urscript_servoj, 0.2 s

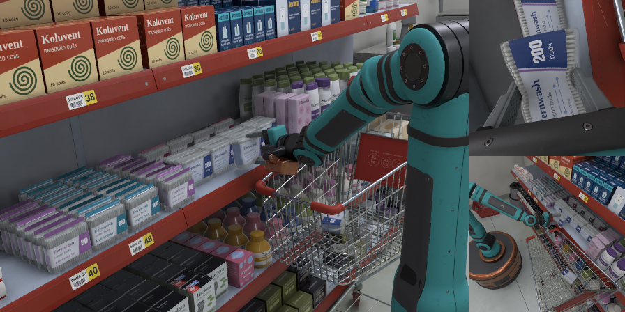R joints -9 -7 131 -51 -30 -51, 689 191 909, 82 53 -24, -18 -16 -97, 66. Camera -689 404 1379, 94 -10 -33, -13 -99 -7
servoj([-0.1639, -0.1233, 2.2936, -0.8899, -0.5179, -0.8912])
rq_move(101)

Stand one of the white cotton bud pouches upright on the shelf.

servoj([-0.1613, -0.1179, 2.2897, -0.9251, -0.5576, -0.8708])
rq_move(102)
